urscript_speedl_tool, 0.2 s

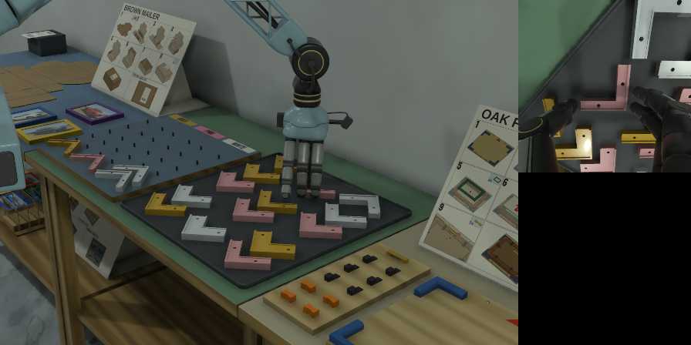R 106 659 1485, -1 100 -3, -13 -3 -99, 89, tips 0 -57 175, 30 54 178, 0 55 178, -30 124 157. Base. Camera 693, 0 40 92, 100 -1 0

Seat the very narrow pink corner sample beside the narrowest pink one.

speedl(in_tool([-0.001, 0.000, 0.021, 0.00, 0.00, 0.00]), a=5)
rq_move(106)
set_thumb([0.000, 0.000, 0.000])
set_index([0.000, 0.000, 0.000])
set_middle([0.000, 0.000, 0.000])
set_ring([0.000, 0.000, 0.000])
set_base([0.000, 0.000, 0.00])
